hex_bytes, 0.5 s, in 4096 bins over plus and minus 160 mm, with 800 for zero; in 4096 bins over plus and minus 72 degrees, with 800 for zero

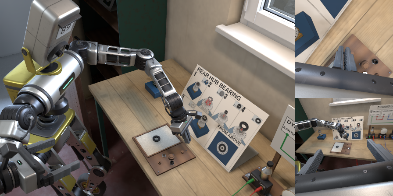R -222 578 452, 69 26 67, 71 -10 -70, 110. L 177 950 819, 33 93 -17, -52 3 -85, 5. Base. Camera 1019, 0 65 76, 100 0 0

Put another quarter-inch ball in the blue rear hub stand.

8008008008008008000005474344C984F7C880CFFF800800800
